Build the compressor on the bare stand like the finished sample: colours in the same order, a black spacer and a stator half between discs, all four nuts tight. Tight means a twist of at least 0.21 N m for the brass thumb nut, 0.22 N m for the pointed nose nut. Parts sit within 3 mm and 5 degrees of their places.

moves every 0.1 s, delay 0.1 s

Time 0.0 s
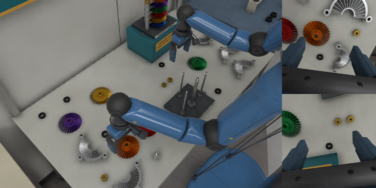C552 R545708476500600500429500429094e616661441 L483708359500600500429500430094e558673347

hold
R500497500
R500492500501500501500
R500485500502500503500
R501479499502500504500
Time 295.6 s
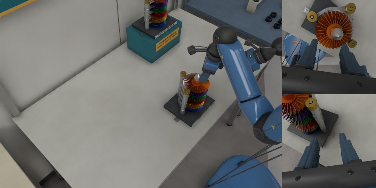C552 R599706447430571510515501599043e699660388 L564685418491598518532485594047e600663339

L515500445499497500500
L515501448499497500500
L514501454
L510501467500498500500
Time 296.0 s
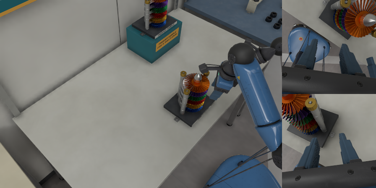C552 R598706448430571510515501599043e699660388 L571685395490598518528485595047e610664319

L506501480
R500500501 L503501491
L500500498499500499500
hold
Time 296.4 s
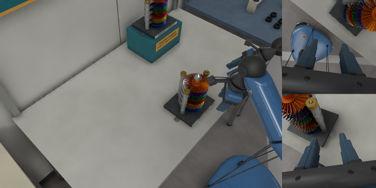C552 R599706448430571510515501599043e699660388 L573685387490598518526485595047e613663313

L500500500
hold
hold
hold
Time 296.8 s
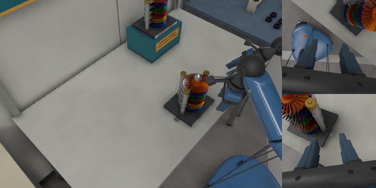C552 R598706448430571510515501599043e699660388 L573685387491598518526485595047e613663313

L501501500
hold
L500500500
hold
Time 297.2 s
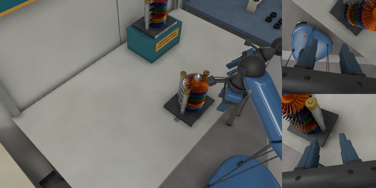C552 R598706448430571510515501599043e699660388 L573685387491598518526485595047e613663313

hold
hold
hold
hold
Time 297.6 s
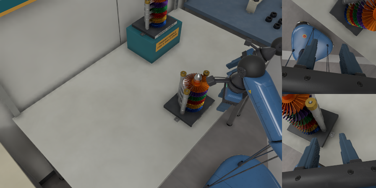C552 R598706448430571510515501599043e699660388 L573685387491598518526485595047e613663313

hold
hold
hold
hold
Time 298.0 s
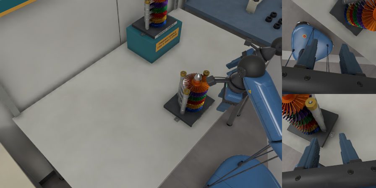C552 R598706448430571510515501599043e699660388 L573685387491598518526485595047e613663313

done
